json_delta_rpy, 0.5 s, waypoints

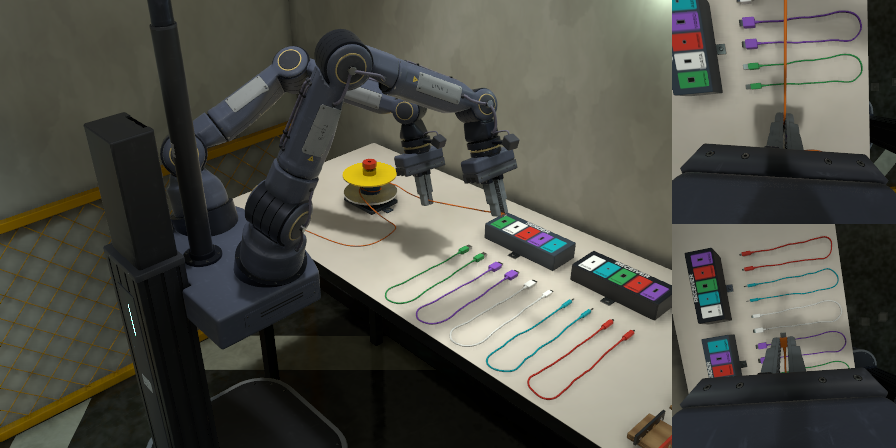R 443 -464 1020, -3 -37 -93, -100 8 0, 10. L 466 -229 942, -6 -32 -95, -98 18 0, 3. Base. Camera -628 -1297 1777, 52 69 -51, 77 -63 -5

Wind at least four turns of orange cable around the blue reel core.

{"right": {"position": {"x": -46.9, "y": 86.1, "z": 2.4}, "rotation": {"roll": -0.1, "pitch": -0.1, "yaw": 15.3}, "grip": 0.00}, "left": {"position": {"x": -104.7, "y": 76.7, "z": -4.9}, "rotation": {"roll": -6.5, "pitch": 1.3, "yaw": -0.4}, "grip": 0.00}, "base": {"forward": -0.1, "left": -0.1, "turn_left": 0.0}}
